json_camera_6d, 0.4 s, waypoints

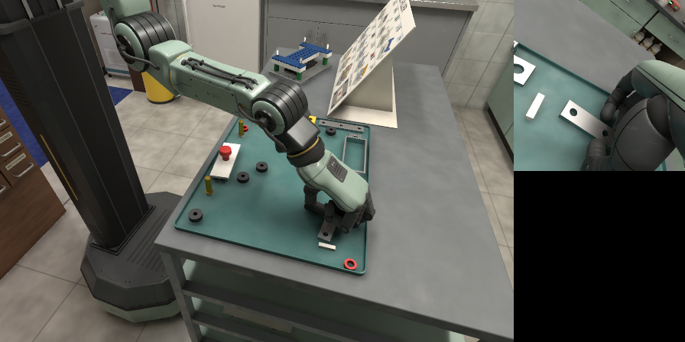R 152 95 622, -1 74 67, 90 31 -32, 16, tips 22 32 129, 23 81 130, 8 52 89, -13 48 80. Camera 1370, 1 -74 -68
{"arm": {"position": [0.152, 0.095, 0.622], "rotation": [0.441, -0.601, 0.666, 0.898, 0.306, -0.317], "gripper": 0.016, "thumb": [0.022, 0.032, 0.129], "index": [0.023, 0.081, 0.130], "middle": [0.008, 0.052, 0.089], "ring": [-0.013, 0.048, 0.080]}}

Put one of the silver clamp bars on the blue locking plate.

{"arm": {"position": [0.152, 0.095, 0.622], "rotation": [0.438, -0.609, 0.661, 0.899, 0.307, -0.313], "gripper": 0.009, "thumb": [0.022, 0.035, 0.129], "index": [0.023, 0.074, 0.130], "middle": [0.008, 0.052, 0.089], "ring": [-0.013, 0.048, 0.080]}}
